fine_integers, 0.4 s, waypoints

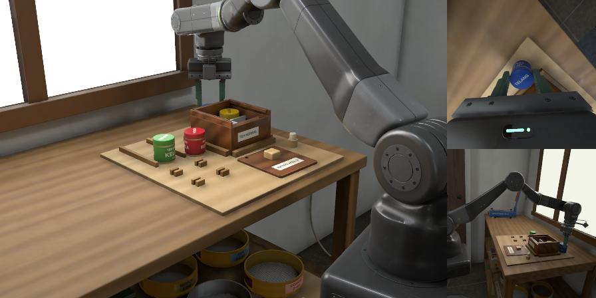R 703 -279 68, 0 0 -100, -82 -57 0, 48. Base. Camera -143 815 474, 55 -75 -36, -81 -59 -1
70309,-27858,6800,-27807,14583,-12,4760,0,0,0

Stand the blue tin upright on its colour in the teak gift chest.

68954,-26848,14793,-27793,14574,-37,4339,-10,23,0
